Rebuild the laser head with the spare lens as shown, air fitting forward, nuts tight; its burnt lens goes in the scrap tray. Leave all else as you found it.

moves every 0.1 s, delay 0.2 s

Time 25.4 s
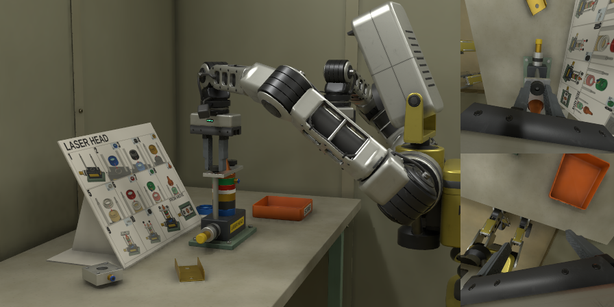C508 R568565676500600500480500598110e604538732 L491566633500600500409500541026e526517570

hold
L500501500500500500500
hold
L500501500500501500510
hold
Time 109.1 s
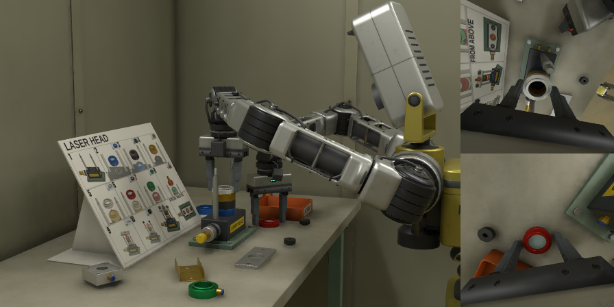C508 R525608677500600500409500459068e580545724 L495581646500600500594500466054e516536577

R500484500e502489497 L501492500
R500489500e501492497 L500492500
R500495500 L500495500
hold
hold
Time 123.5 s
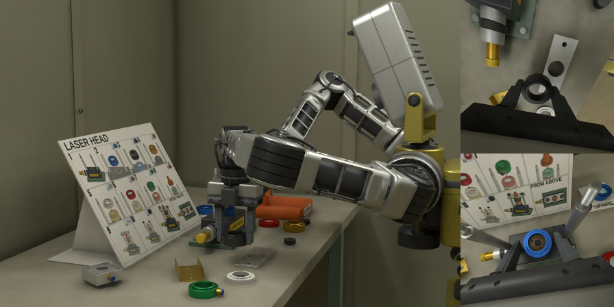C508 R494592647434571525535500594065e563523690 L502599598500600501594501465055e518544527

hold
hold
R500500500500500500460
R500500500500500500460
R500500500500500500460
R500500500500500500490
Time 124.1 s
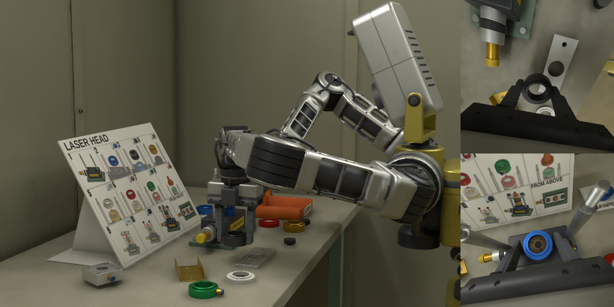C508 R493592647434571524535500594055e563523690 L502599598500600501594501465055e518544527

R500500500500500500490
R500500500500500500490
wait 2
R500498500e502496498
R500494500
R500491500
R500490500
R500492500
hold
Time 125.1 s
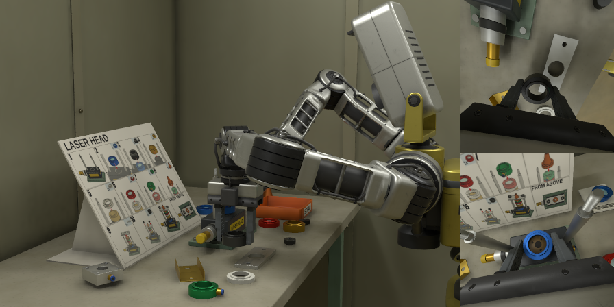C508 R493590647434571524535500594055e564521689 L502599598500600501594501465055e518544527

hold
hold
R505498499
R510495497
R517491494
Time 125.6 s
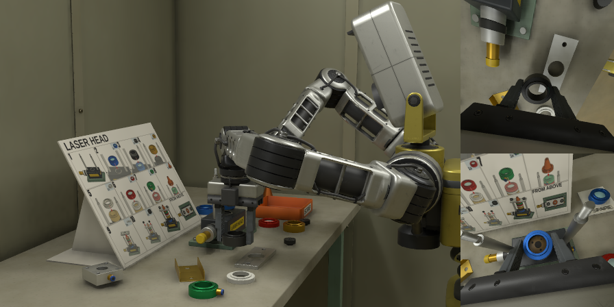C508 R493588647434571525535500594055e565521689 L502599598500600501594500465055e518544527

R523489493
R528490497500503500500
R529494506500507500500
R528500520500512499500e513490504
R527506533500516499500e513492509
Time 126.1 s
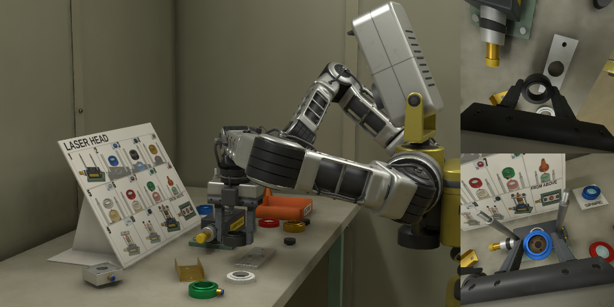C508 R503584644434571525536500593055e568517690 L502599598500600501594500465055e518544527

R526510542500519500500e511496513
R525511546500521500500e510499515
R523510548501521500500e511501517
R521508548501521500500e512503518
R519507549500521500500e513504519
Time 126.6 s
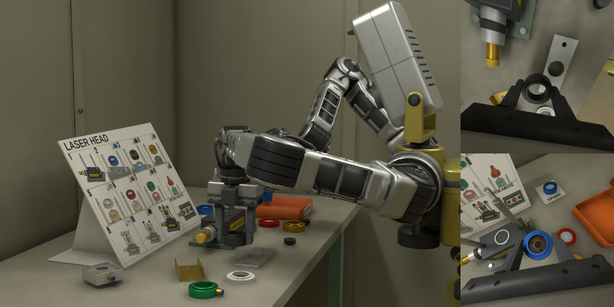C508 R518587662445571543562501578055e575514696 L502599598500600501594501465055e518544527

R518506550500521499500e514504520
R517506550500521499500e514505521
R517506549501520500500e513513526
R516506547501519500500e512519529
R516507543500518500500
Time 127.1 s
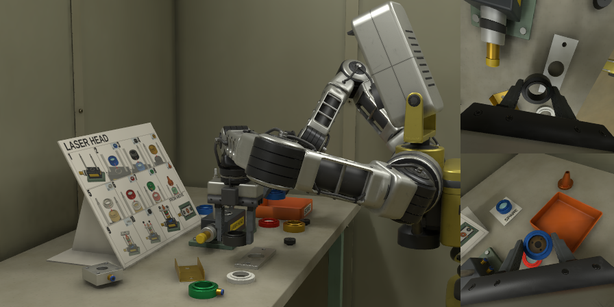C508 R530592691468571562589500545055e584518710 L502599598500600501594501465055e518544527

R512506532500514500500
R508505520501509500500e506510511
R504502510e502508507
R501500503500501500500
hold
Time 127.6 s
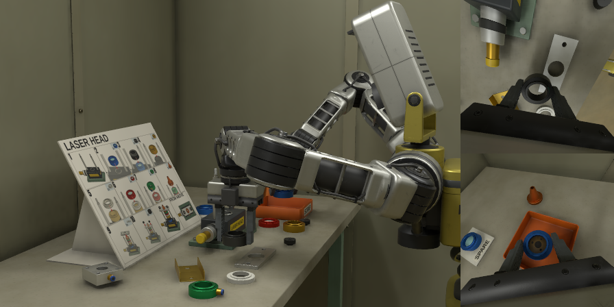C508 R536595708484571569597500522055e588524718 L502599598500600501594500465055e518544527

hold
R498504501
R497509502
R497516503e492513504
R497521503e491519507
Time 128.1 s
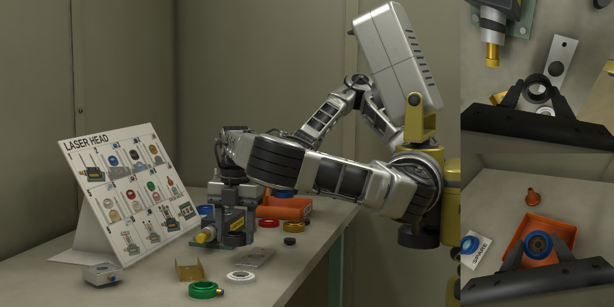C508 R536596709485571569598500522055e588526719 L502599598500600501594501465055e518544527

R498521502e491517505
R499517500
R500511500
R501507500
R501503500
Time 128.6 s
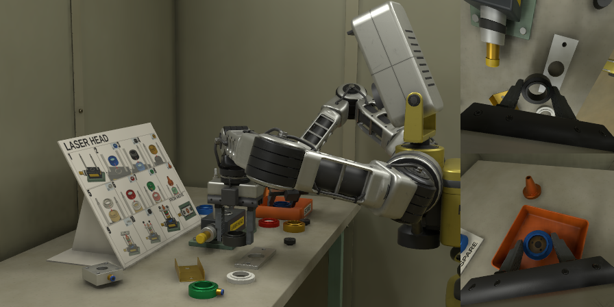C508 R535605710485571569598500521055e584532721 L502599598500600501594500465055e518544527

hold
hold
R500500500501500500510
R500500500501500500508
hold
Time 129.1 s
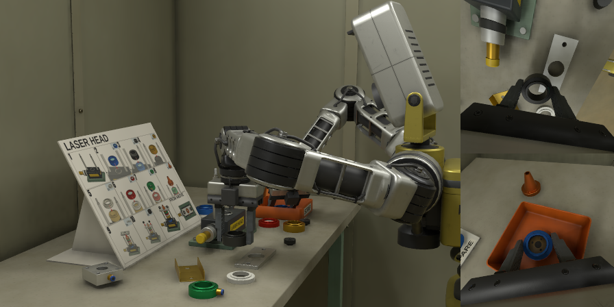C508 R535607710485571569598500522055e583533721 L502599598500600501594501465055e518544527

hold
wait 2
R500497500
R500493499
R500487498
R500481497
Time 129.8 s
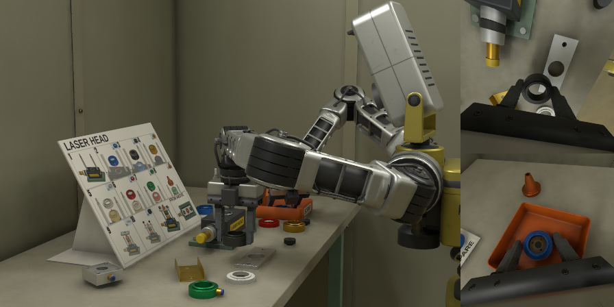C508 R535606710485570569598500522063e583533721 L502599598500600501594500465055e518544527

R496477497500497500505
R488478497500493500500
R476482497500486500500
R464489497500479500500
R456496498500474500500e502511508
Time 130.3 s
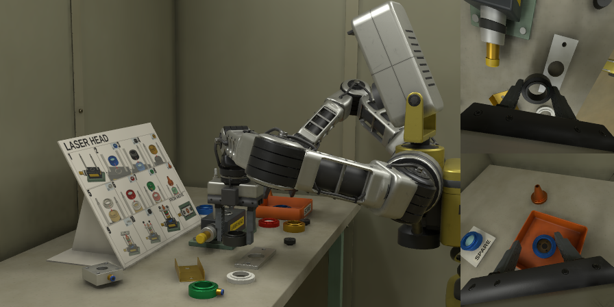C508 R531596709480570568596500529068e587529721 L502599598500600501594501465055e518544527

R453501498500472500500
R452504497500471501503
R452505496500471501500
R453507496500472500500
R456507496499473500500
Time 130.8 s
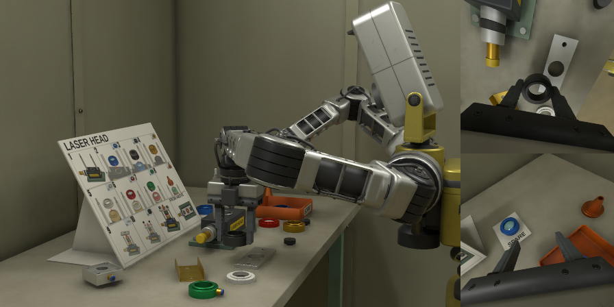C508 R505595707448571548567499574071e587535724 L502599598500600501594501465055e518544527

R464506496499478501500e495508501
R475505497500484501500
R485504497500491501500
R494502499
R499500500500499500500
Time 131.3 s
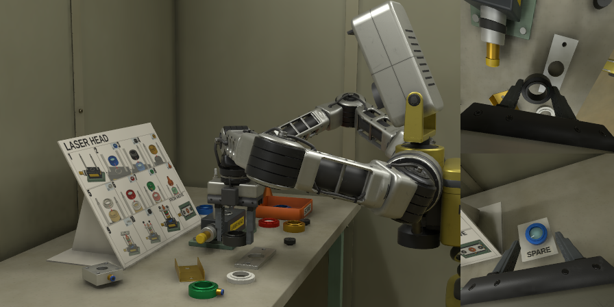C508 R488598706434571527538500593071e584539725 L502599598500600501594501465055e518544527

R500500500
hold
R499503500
R497506501
R493510503
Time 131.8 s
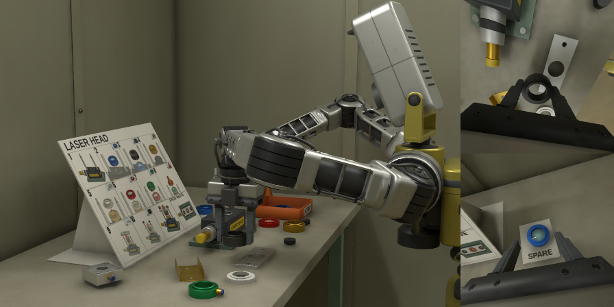C508 R487598706434571527537500593071e584539725 L502599598500600501594500465055e518544527

R489514506499500500500
R487515506
R488513505
R491510503
R495507502
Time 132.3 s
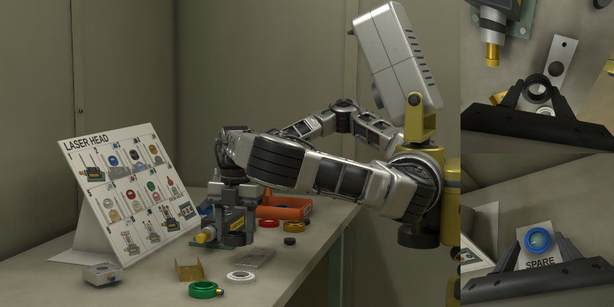C508 R482605708434571526537500593071e580543723 L502599598500600501594501465055e518544527

R497503501
hold
hold
hold
R500500500500499500460
R500500500500499500460
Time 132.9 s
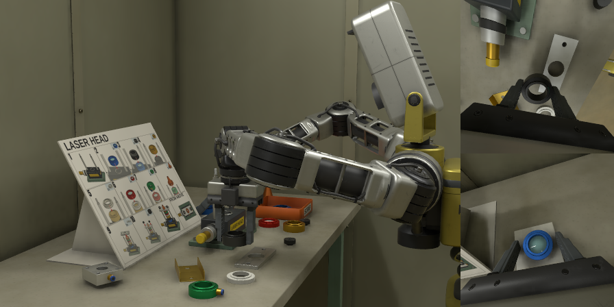C508 R480607709434571526537501593071e578544723 L502599598500600501594501465055e518544527

R500500500500500500460
R500500500500500500490
R500500500500500500490
R500500500500500500490
hold
R500499500
R500496500
R500490500
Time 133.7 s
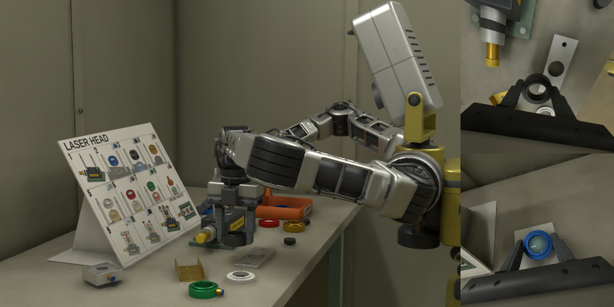C508 R480607709434571525536500593055e579544723 L502599598500600501594501465055e518544527

R500486500e503491498
R500484500
R500488500
hold
hold
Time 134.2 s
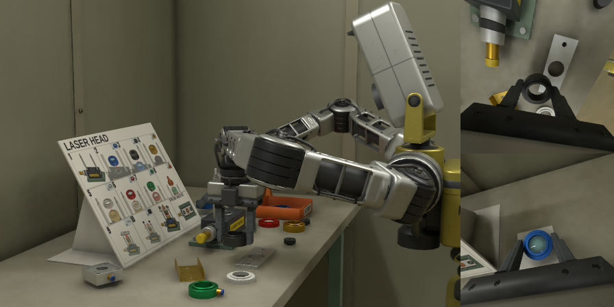C508 R480601709434571525536500593055e580541723 L502599598500600501594500465055e518544527

hold
R505498494
R511495487500499500500
R519491478500498500500 L500500500
R526488471500497500500
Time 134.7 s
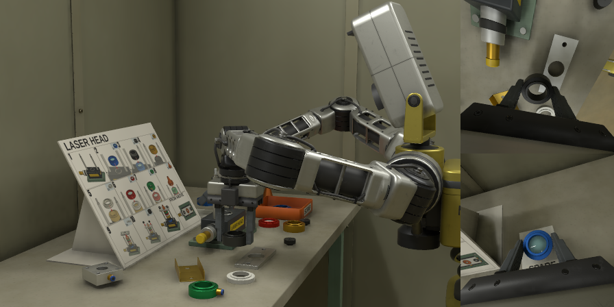C508 R482600706434571525536500593055e581540723 L502599598500600501594500465055e518544527

R530486467500497500500e512486501
R532485465500498500500e510484499
R533485464500498500500e507485496
R532486463e504486495
R530487462500499499500e499485490
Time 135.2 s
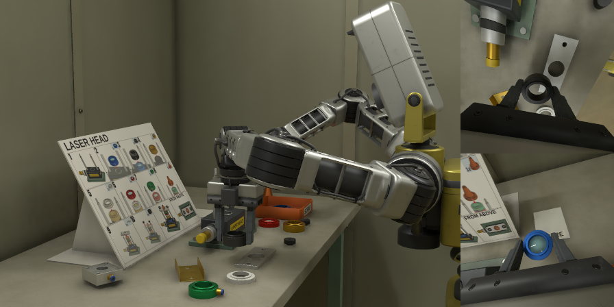C508 R496593690433570522532500595055e586535723 L502599598500600501594500465055e518544527

R528488460e494483485
R523490456e486482479
R518492454e480481473
R509493453500501500500e474483465
R500495453500502500500e471486460
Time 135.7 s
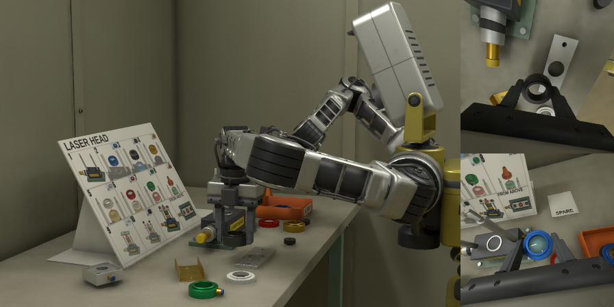C508 R512586666433571522531500595055e582524714 L502599598500600501594501465055e518544527

R490497455500502500500e470492458
R484498460500502500500e473497461
R485499471e481500470
R489499482500501500500
R494500492
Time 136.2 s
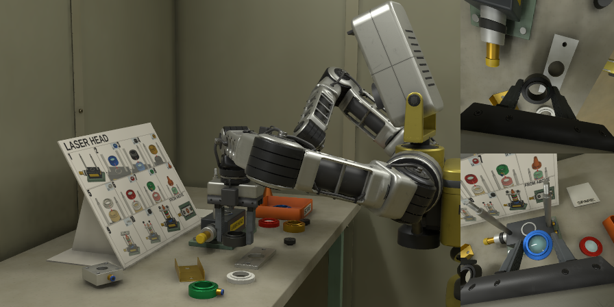C508 R507585644434571525534500594055e567520694 L502599598500600501594500465055e518544527

hold
hold
hold
R500499500
R499500500
R496501501
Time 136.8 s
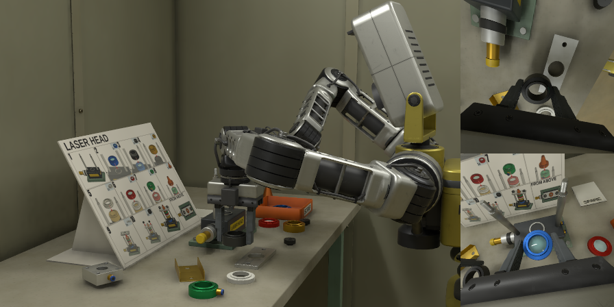C508 R505585642434571525535500594055e566521692 L502599598500600501594501465055e518544527

R492502503
R486504505
R481506507
R480507508
R482508507
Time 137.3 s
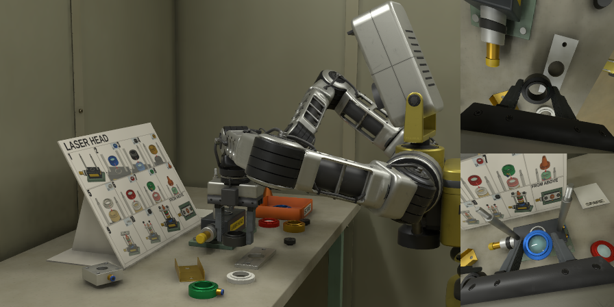C508 R501586644434571525535500594055e565522692 L502599598500600501594501465055e518544527

R487508505
R492508502
R496507501
R499507501
R501506500
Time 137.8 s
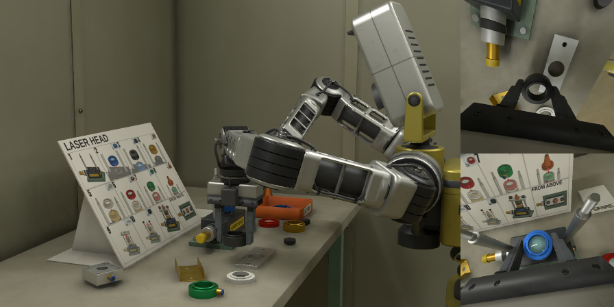C508 R493590647434571525535500594055e562527693 L502599598500600501594501465055e518544527

R501504500
hold
R500500500
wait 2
R500500500500500500510
hold
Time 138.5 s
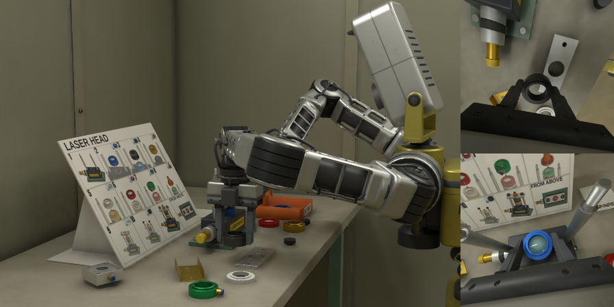C508 R493593647434571525535500594055e561528693 L502599598500600501594501465055e518544527

hold
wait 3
R503497499
R508493497e505492499
R515487495e508488498
R520484493e509487499
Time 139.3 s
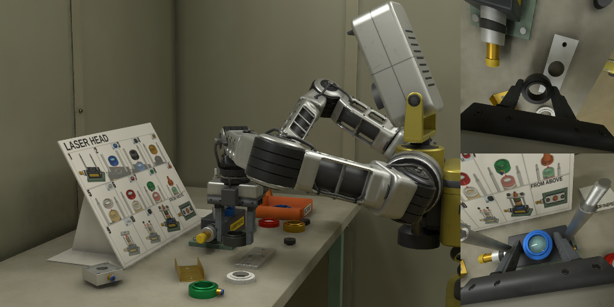C508 R494592646434571525535500594065e561528693 L502599598500600501594500465055e518544527

R522482493501499499500e510486501
R522483494502496497503e511487502
R521489498506490493500
R520495503510484489500
R518500508512479486500
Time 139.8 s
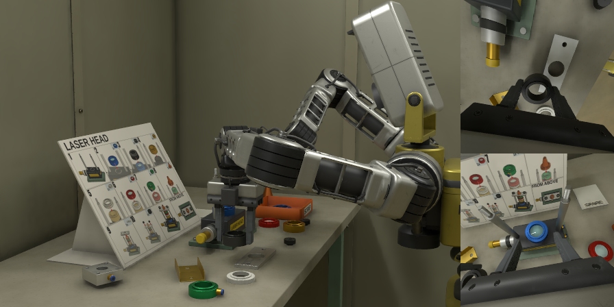C508 R504584643434571524532498595068e566521693 L502599598500600501594501465055e518544527

R517505511514474484500
R517508512514471483500
R517508512513471483500
R517507512512470484500
R517508512512469485500
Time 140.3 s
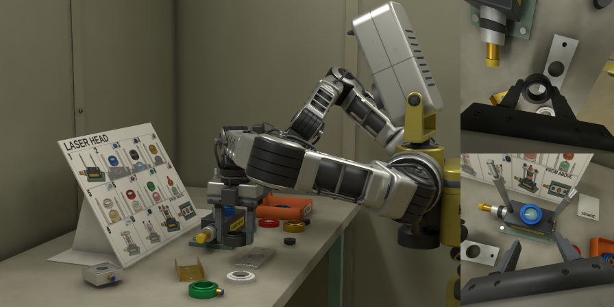C508 R515585648448584515482471594068e573522704 L502599598500600501594501465055e518544527

R517509512511468485500
R517510512510468486500e508509515 L500499501
R517510512508468486500 L503498506
R517510512507467487500 L507497513
R516511512506467487500 L512495524
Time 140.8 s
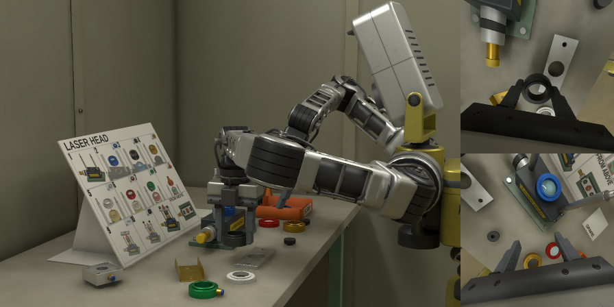C508 R524590654466594508426468560068e578527713 L502599598500600501594500466055e517544528

R517512512506467487500 L517493533
R517512512504466488500 L519491538
R517512513503466488500e506513512 L520489539e494486538
R517513512502467489500e505512510 L519485540e497484539
R515512511501470490500e504512508 L517482539e500485539
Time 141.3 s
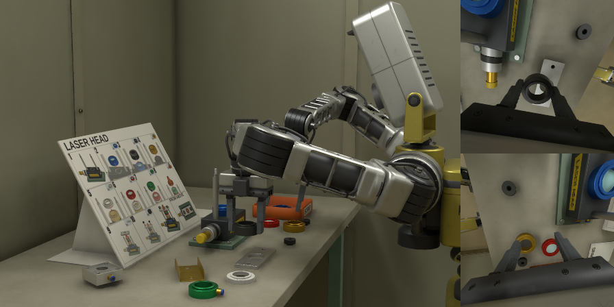C508 R533596661486599502401486501068e580535720 L510596614500600500594500465055e514539544

R511510508500477492500 L511481539e502488538
R507506505500485495500 L502481537e503491537
R504503503500492498500 L491484532e502495532
L481489525e502498526
R500500500 L474494518
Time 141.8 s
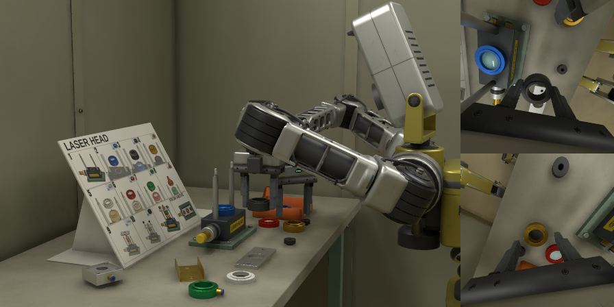C508 R539601665500600500408500461068e582540723 L516587633500600500594500465055e514534561

L470498513
L469500511
L471500510
L478500508
L486500505
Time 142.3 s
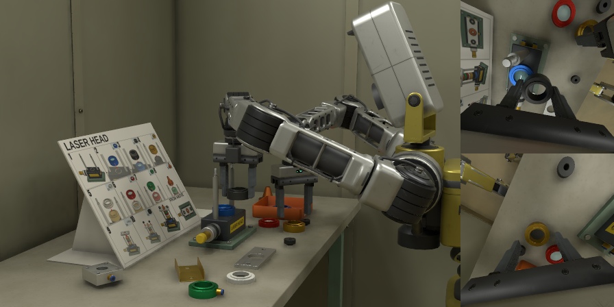C508 R540601665500600500409500458068e582540723 L502584643500600501594500465055e514535572

L493500502
hold
hold
hold
R500504500 L500502500499500500500
